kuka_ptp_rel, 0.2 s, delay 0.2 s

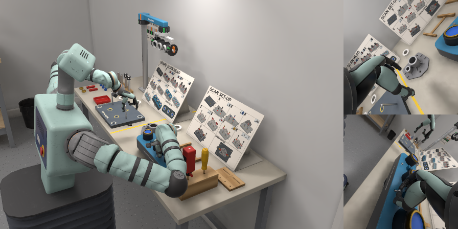R joints 60 52 -51 119 95 -73 18, 426 -56 886, 0 1 -100, 26 97 0, 0, tips 15 29 90, 16 47 91, 6 37 58. L joints 48 98 -35 134 87 -72 77, 442 299 969, 0 1 -100, -100 9 0, 40, tips 13 -3 105, 13 -75 105, 6 -37 62. Torso joints 208. Base. Camera -151 -1180 1746, 44 77 -46, 87 -49 1

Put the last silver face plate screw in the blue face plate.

R: PTP_REL {A1 -0.04, A2 0.12, A3 -0.05, A4 0.60, A5 -0.24, A6 -0.05, A7 0.56}
R: GRIP(0.5)
L: PTP_REL {A1 0.08, A2 0.00, A3 0.02, A4 0.00, A5 0.09, A6 -0.08, A7 0.01}
L: GRIP(39.7)
